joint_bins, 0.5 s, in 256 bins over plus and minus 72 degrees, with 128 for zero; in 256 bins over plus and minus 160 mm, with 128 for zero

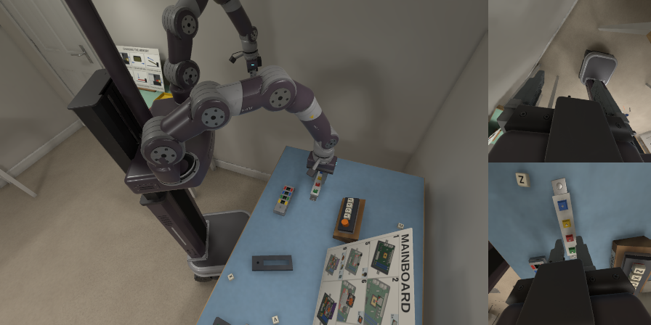R joints -10 64 12 73 1 30 -51, 526 -101 51, 0 1 -100, 87 -49 0, 26. L joints 42 20 28 103 0 29 -42, 328 428 207, 0 0 -100, 0 -100 0, 94. Torso joints 847. Base. Camera 303 -645 805, -6 67 -74, 99 -5 -13

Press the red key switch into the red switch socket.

128 134 128 124 128 126 128 70 128 128 128 128 128 128 128 255 128 128 128 128
